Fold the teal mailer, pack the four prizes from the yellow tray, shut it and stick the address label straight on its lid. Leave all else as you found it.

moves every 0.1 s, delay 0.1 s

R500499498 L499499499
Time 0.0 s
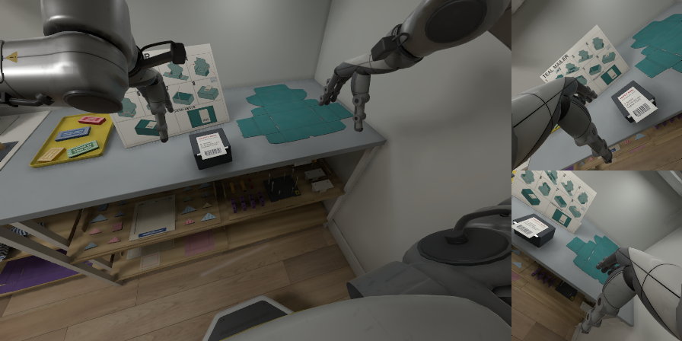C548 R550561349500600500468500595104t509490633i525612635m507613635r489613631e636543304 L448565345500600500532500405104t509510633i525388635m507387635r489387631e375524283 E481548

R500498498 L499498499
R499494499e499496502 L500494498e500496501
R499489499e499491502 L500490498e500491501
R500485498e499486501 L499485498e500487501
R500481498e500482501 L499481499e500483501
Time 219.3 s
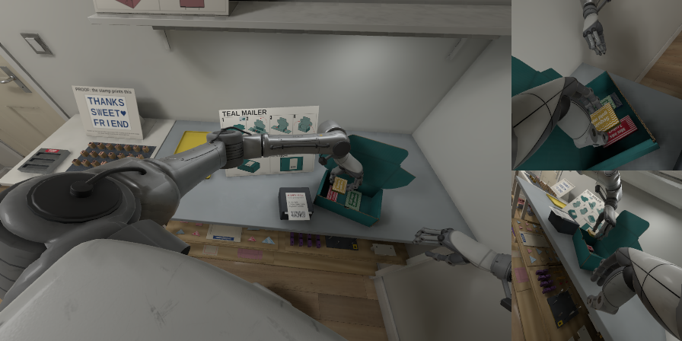C552 R637660293486596524452472583028t515528634i526572635m507572635r489543571e646576186 L584655351500600500410501543043t513484634i526425635m507425636r489453560e477599345 E528552

Lt497483497
Lt497483497
Lt497483497
L498507499t497483498
L498520499t497483498
L497528499t497483498
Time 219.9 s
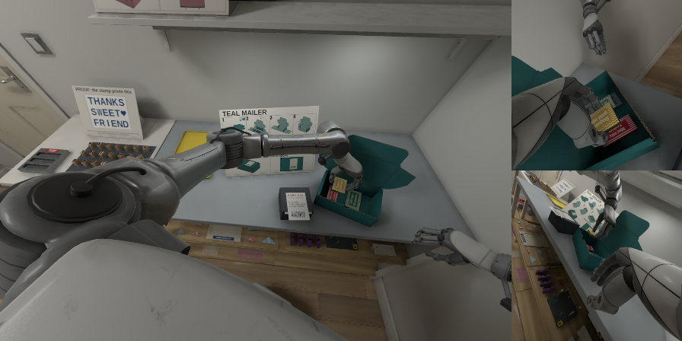C552 R637660293486596524452472583028t515528634i526572635m507572635r489543571e646576186 L584657351501600500410501543043t513484634i526425635m507425636r489453560e477600345 E528552

L497529500t497483497
L497526499501500500500t497483497
L497521499t497483497
L498513499t498492499i499504499m500504499
L499505499500500500500t500500501i500501500m500501500
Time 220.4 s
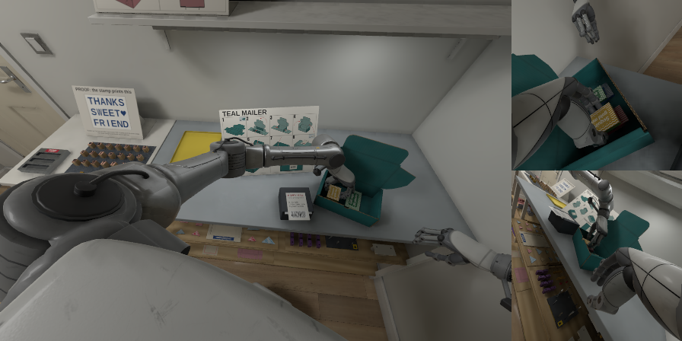C552 R637660293486596524452472583028t515528634i526572635m507572635r489543571e646576186 L584671351500600500410500543043t513484634i526425635m507425636r489453560e479606340 E528552

Lt500501500i500499500m500499500
hold
Lt500500499i500498500m500498500
hold
Lt499504500i500495500m500495500
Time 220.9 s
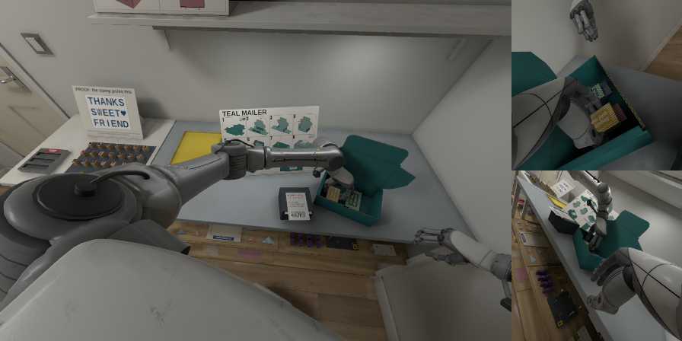C552 R637660293486596524452472583028t515528634i526572635m507572635r489543571e646576186 L584673351500600500410500543047t513486634i526423635m507423636r489453560e480606340 E528552

Li500491500m500490499r500502505
Lt500502500
Lt500498500i499495500r500501506
Lt501497500r500501506
Lt501497500r500501505
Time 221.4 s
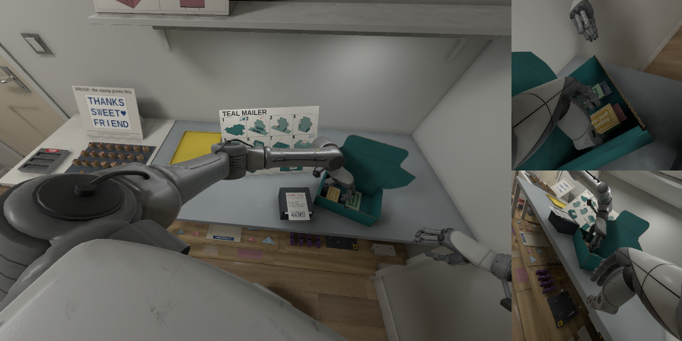C552 R637660293486596524452472583028t515528634i526572635m507572635r489543571e646576186 L584673351500600500410500543059t512489634i526414635m507413635r489455565e480606340 E528552

Lr500501504
hold
Lt500499500
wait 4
L498499499
hold
hold
hold
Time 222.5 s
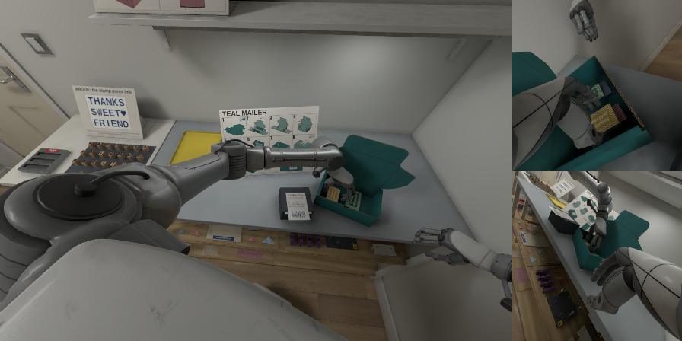C552 R637660293486596524452472583028t515528634i526572635m507572635r489543571e646576186 L584673351500600500410500543057t513486634i525413635m507412635r489456571e479606340 E528552

L498477499500498501500
L498457499501497502500
L497454498502494505500
L493461497503491509500e500479513
L486469496504489512500
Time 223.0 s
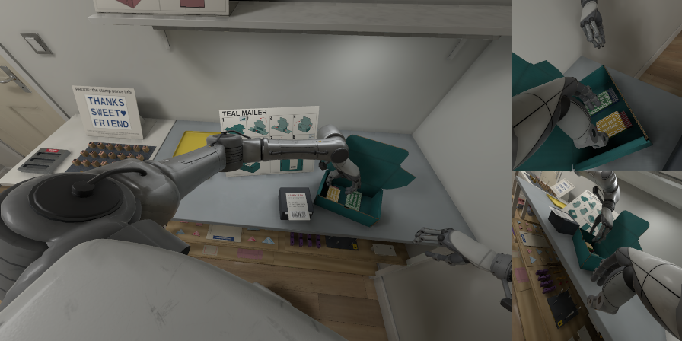C552 R637660293486596524452472583028t515528634i526572635m507572635r489543571e646576186 L582656351492600503407492535056t513486634i525413635m507412635r489456571e477599345 E528552

L478475495503489513500
L470481495503490515500
L465484495503490516500
L463486495502490517500
L464487494502491517500
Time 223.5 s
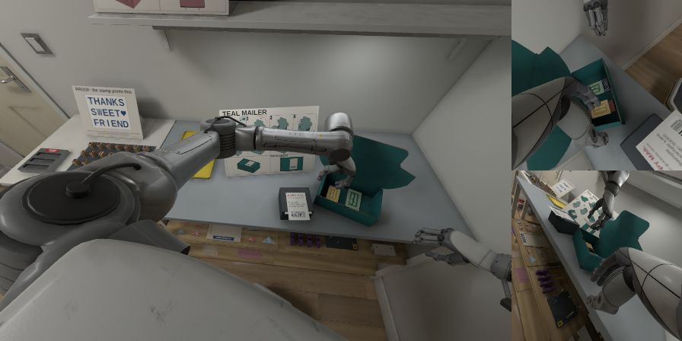C552 R637660293486596524452472583028t515528634i526572635m507572635r489543571e646576186 L566646349466594504407465515056t513486634i525413635m507412635r489456571e472592351 E528552

L465488494502491518500
L468489495502491517500
L480492497501494511500
L492497498
hold
